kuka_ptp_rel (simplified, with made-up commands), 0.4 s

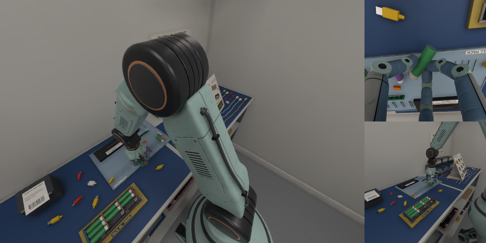R joints -9 17 122 -5 30 -42, 403 57 80, 7 -2 -100, 58 82 2, 11, tips 0 -21 147, 7 7 143, -6 7 143. Torso joints 286. Base. Camera 26 149 680, 47 -53 -70, -75 -66 0

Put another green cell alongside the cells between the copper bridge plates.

PTP_REL {A1 -14.89, A2 -1.96, A3 4.80, A4 -7.81, A5 -3.26, A6 46.78}
GRIP(0.3)
